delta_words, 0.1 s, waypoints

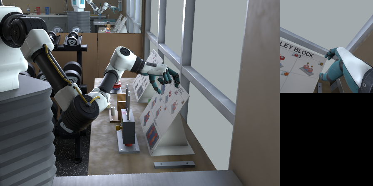R 118 369 1274, 47 88 11, 88 -46 -9, 58, tips 15 11 124, 23 85 126, 6 84 125, -10 40 66, -21 39 60. Base. Camera 661, 1 30 95, 100 -2 0

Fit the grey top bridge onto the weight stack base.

R left 20 down 20 near 10 tipnear 7 ccw 6 tipleft 6 close 3t500500500i501500500m500499500r500500500l500501500 B500499500
